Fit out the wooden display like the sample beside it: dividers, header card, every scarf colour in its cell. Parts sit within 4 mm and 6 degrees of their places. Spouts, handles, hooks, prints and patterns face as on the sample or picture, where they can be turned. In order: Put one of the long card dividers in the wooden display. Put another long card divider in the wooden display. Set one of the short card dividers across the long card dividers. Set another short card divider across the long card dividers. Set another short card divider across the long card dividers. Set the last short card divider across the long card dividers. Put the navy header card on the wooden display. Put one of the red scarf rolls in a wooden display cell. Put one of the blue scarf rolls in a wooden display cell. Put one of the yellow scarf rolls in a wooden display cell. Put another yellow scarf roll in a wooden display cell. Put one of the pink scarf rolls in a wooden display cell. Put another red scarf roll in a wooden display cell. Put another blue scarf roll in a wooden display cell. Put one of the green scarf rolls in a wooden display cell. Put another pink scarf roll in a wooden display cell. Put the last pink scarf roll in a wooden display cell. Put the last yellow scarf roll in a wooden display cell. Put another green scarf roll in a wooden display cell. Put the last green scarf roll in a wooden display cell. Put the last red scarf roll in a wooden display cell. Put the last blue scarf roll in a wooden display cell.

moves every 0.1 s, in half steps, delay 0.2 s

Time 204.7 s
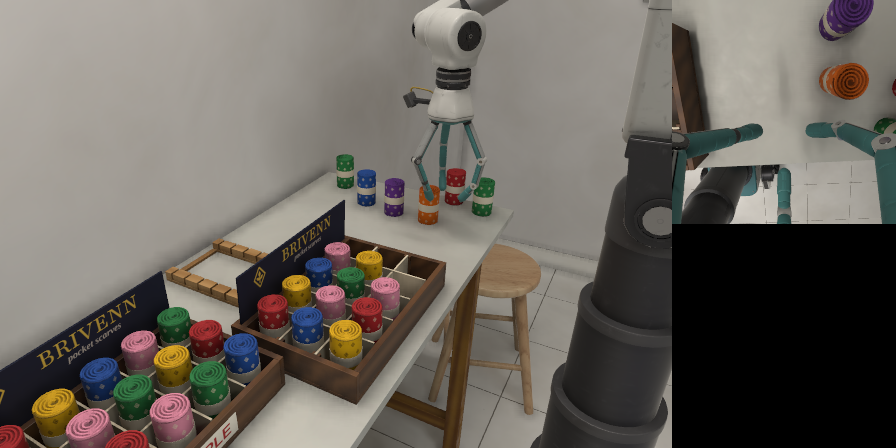C527 R554607487500600500590499544054t500467699i529517700m471517700e621497525

R586502598500494500500
R583504596
R579506592500494500500
R573508581
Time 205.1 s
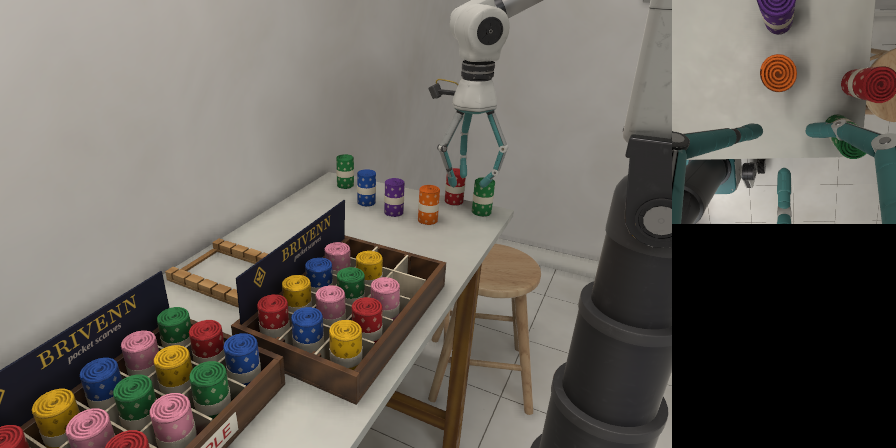C527 R568607504500600500588500547054t500467699i529517700m471517700e644495521

R556512563
R538512541503498500500
R519508520
hold
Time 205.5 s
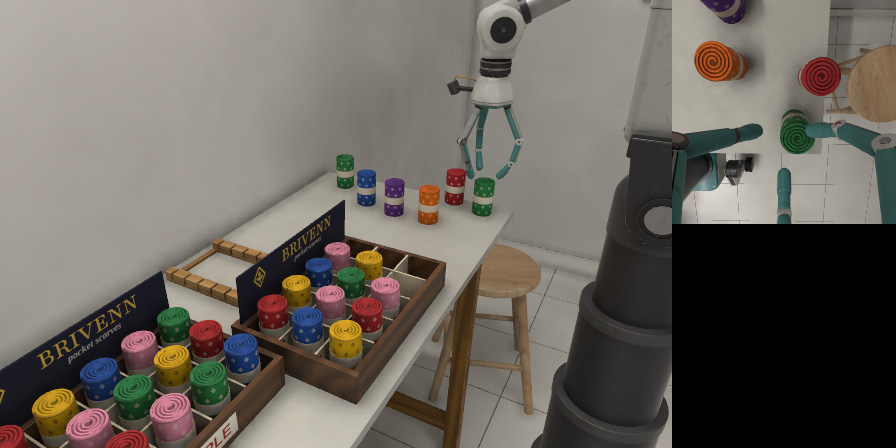C527 R579609517500600500587501549054t500467699i529517700m471517700e657494515

hold
R500498497500500500500
hold
R500498497
hold
R500502497
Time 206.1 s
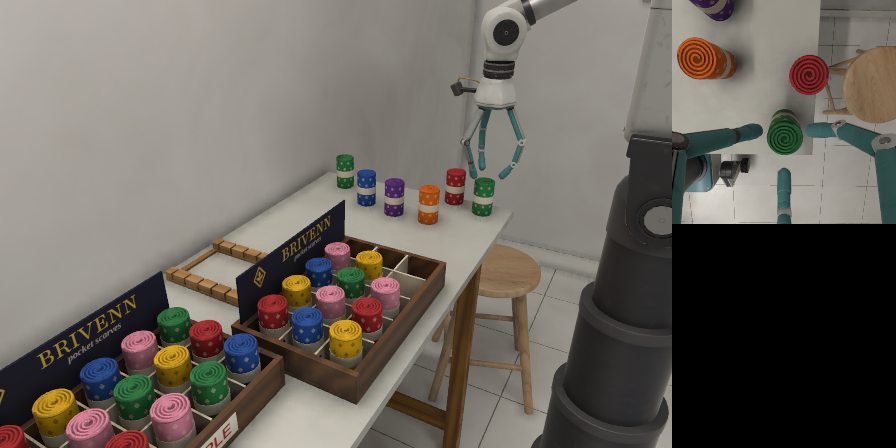C527 R581610519500600501587500549054t500467699i529517700m471517700e659494514

R500508497500498500500
R500520497500496500500
R498534496499494499500
R500540494
R500536494
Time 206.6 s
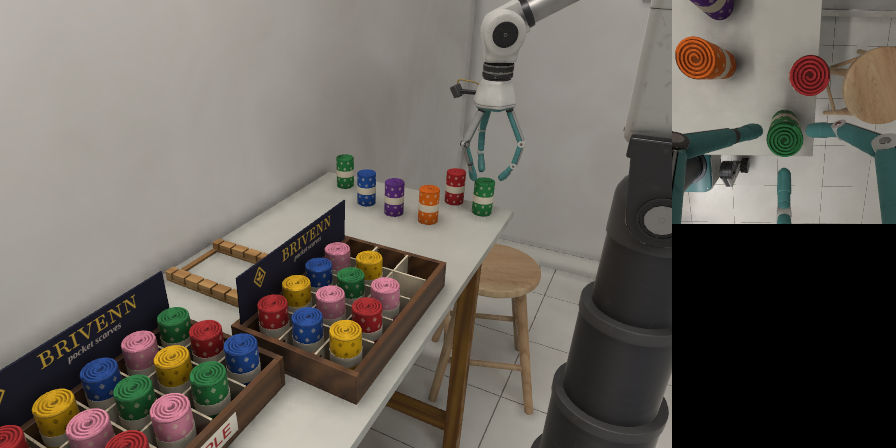C527 R581612519500600500587500550054t500467699i529517700m471517700e658494515

R500522497
R501510496
hold
hold
